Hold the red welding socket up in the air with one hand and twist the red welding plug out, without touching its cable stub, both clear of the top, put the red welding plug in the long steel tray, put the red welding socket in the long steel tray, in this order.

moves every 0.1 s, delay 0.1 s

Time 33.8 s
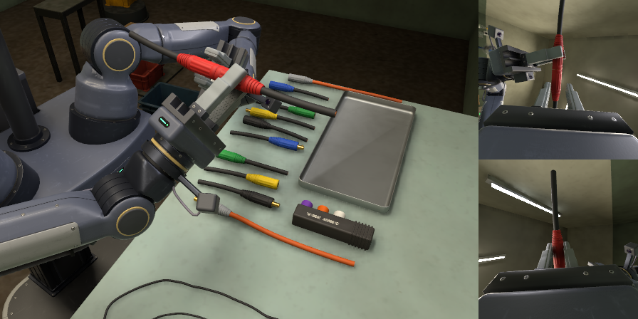C541 R499564373567448552531584545021e394582301 L486569385481437425534424555031e498615507

L499501502491473467500
L498499500489468462500
L498499500489466460500
L499499500490466460500
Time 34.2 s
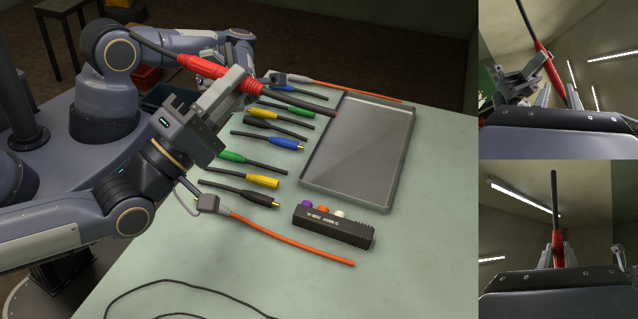C541 R500564372567448552531584545021e394582301 L486569386480437425466433566031e495626505

L499499500490467460500
L499499501489466460500
L498499501489467461500
L498500500489467460500
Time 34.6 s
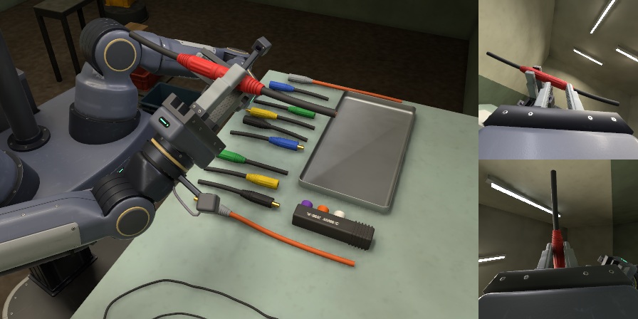C541 R499564373567448552531584545021e394582301 L486569386481437425411480540031e493637501

L499500500490467461500
L499499500489466460500
L498499500489466460500
L499500500489466460500
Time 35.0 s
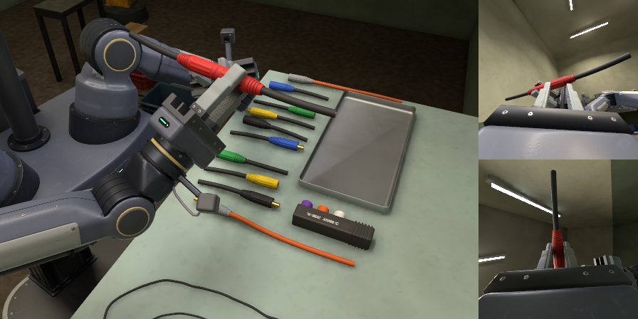C541 R499564373567448552531584545021e394582301 L486569385480437425408538492031e490646497

L499499501489466460500
L499499501490467461500
L499499500491471465500e493516487
L499500500495483480500
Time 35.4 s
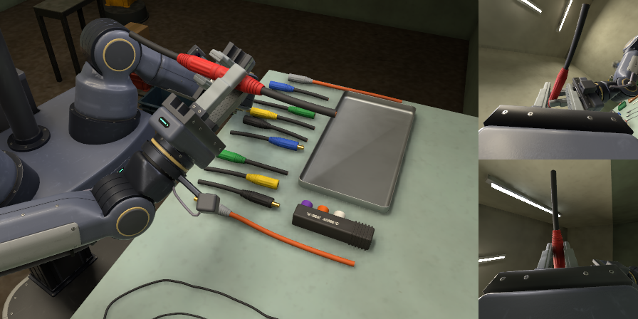C541 R499564373567448552531584545021e394582301 L486569386480437425457574449031e487653492

hold
hold
L498499501503510511500
L498499500506519522500
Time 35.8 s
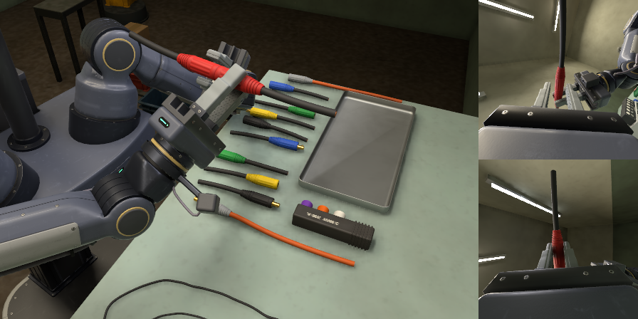C541 R499564372567448552531584545021e394582301 L486569386480437425457574449031e487653492

L499499500508527532500
L499499500510532538500
L499499501511535541500
L499500501512536542500
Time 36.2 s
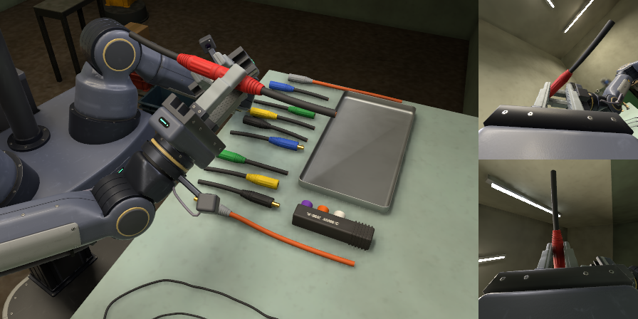C541 R499564372567448552531584545021e394582301 L486569386480437425410541489031e489648495

L499500501511535541500
L499499500511535542500
L499499500511535541500e509477511
L499499500511535540500
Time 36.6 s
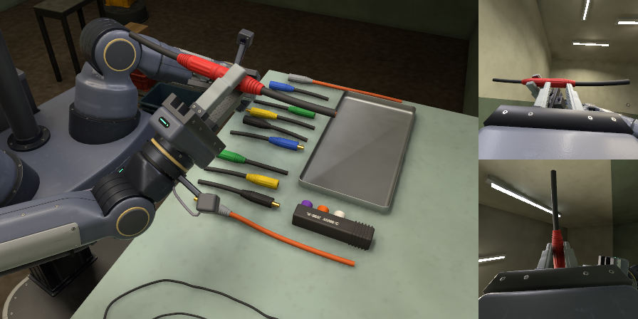C541 R499564372567448552531584545021e394582301 L486569386480437425411479541031e492640500

L499499500511535541500
L499499500512535541500
L498499501511534541500
L499499501511535542500
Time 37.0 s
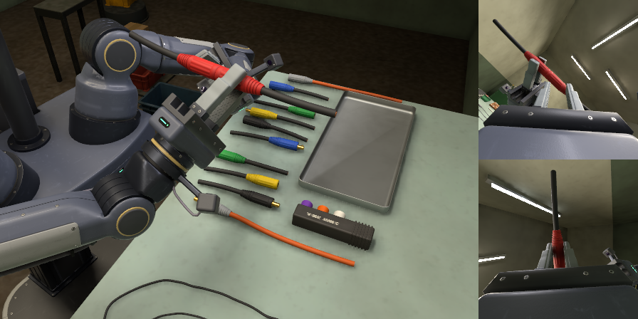C541 R499564373567448552531584545021e394582301 L486569386480437425469431566031e495629505

L499500500511535541500
L499499500512536542500
L498499500511536542500
L498499500511536542500
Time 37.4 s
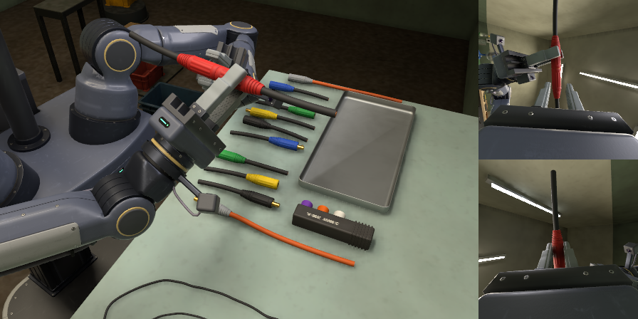C541 R499564373567448552531584545021e394582301 L486569386480437425547427549031e497615507

L499499500511535542500
L499499500512535542500
L498500500511535542500
L498499500511535541500
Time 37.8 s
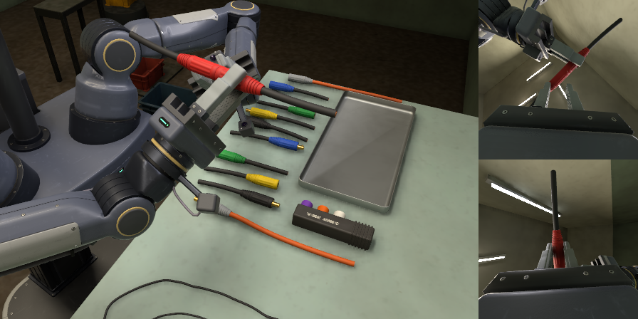C541 R499564373567448552531584545021e394582301 L486569386481437425595469501031e498603508

L499499501511536542500
L499499501511535541500
L499499500511535542500
L498499500512536543500e500485498
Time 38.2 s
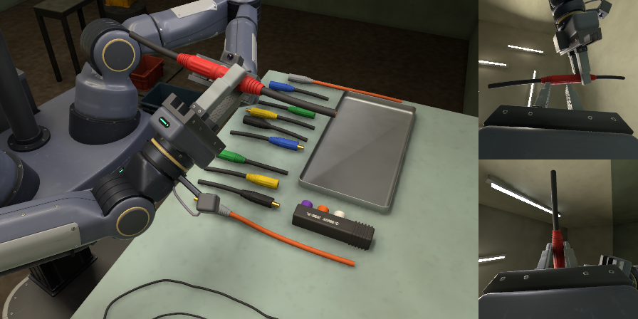C541 R499564373567448552531584545021e394582301 L486569386480437425582532452031e499594507

L498500500512535542500
L499499500511535541500
L499499500511536543500
L499500500511534540500
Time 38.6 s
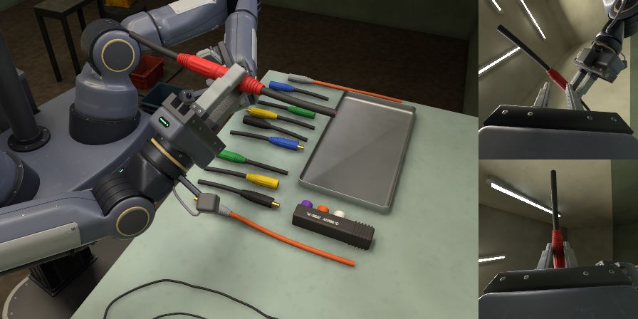C541 R499564373567448552531584545021e394582301 L486569386481437425515574434031e498588506

L498499501510530535500
L499499500507523527500
L499499500504513515500
hold
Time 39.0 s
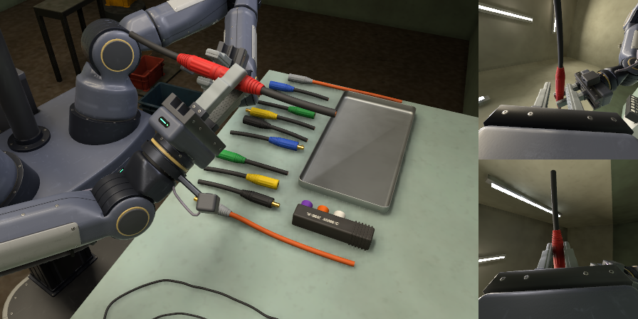C541 R499564373567448552531584545021e394582301 L486569386480437425464576446031e498584505

hold
L498500500500500500500
L498499500
L497498499500503498500
L496496497499506495500
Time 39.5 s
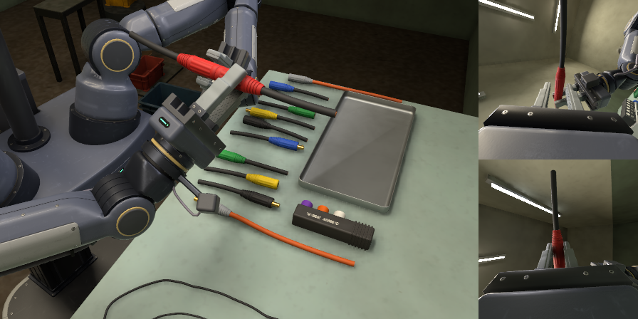C541 R499564373567448552531584545021e394582301 L486569385478437425463576447031e498583504

L496495495499509492500
L494495493499512490500
L493494493499514488500
L492493492499514488500
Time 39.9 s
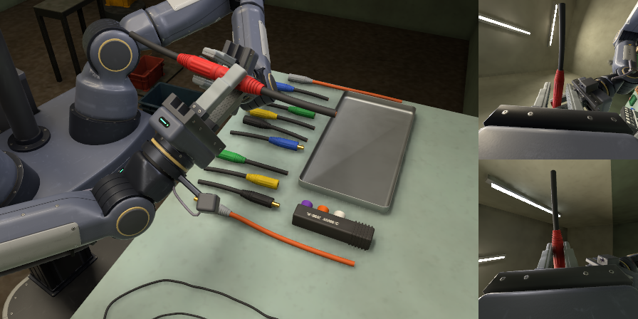C541 R500564373567448552531584545021e394582301 L484567383458440431465580452031e501579497

L490491491499514489500
L488489488499513490500
L483486484500509492500e506493476
L479483482500505495500
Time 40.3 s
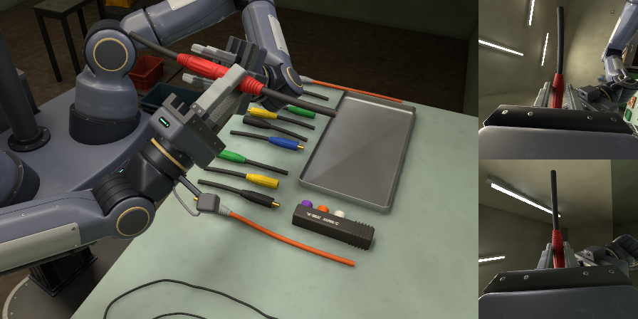C541 R500564372567448552531584545021e394582301 L479563377438448441469585457031e503575487

L480483484
L484487487
L489491492
L493495496
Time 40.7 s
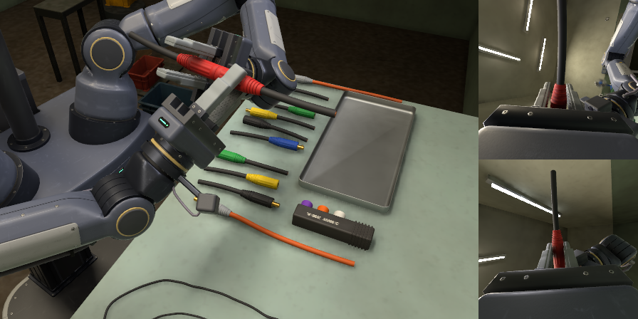C541 R499564372567448552531584545021e394582301 L473557371436449443470585457031e504572482

L496497498
hold
hold
L499500501500500500469
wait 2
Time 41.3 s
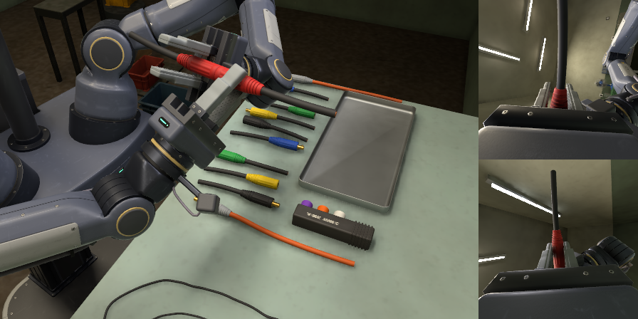C541 R499564372567448552531584545021e394582301 L472557371437448442469585457031e504572482

hold
hold
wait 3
R499499501500500500510
R499499501500500500509
